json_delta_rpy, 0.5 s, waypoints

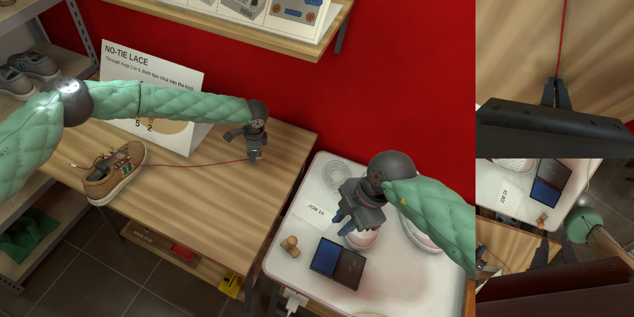R 570 -431 196, -11 24 -97, -90 -44 0, 24. L 867 -154 12, 0 0 -100, 95 30 0, 6. Base. Camera 151 -287 928, 60 16 -79, 24 -97 -1

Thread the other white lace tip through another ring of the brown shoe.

{"right": {"position": {"x": 0.5, "y": -0.2, "z": -0.4}}, "left": {"position": {"x": 2.0, "y": -4.1, "z": 53.0}, "rotation": {"roll": 1.7, "pitch": 7.5, "yaw": -1.4}, "grip": 0.06}}
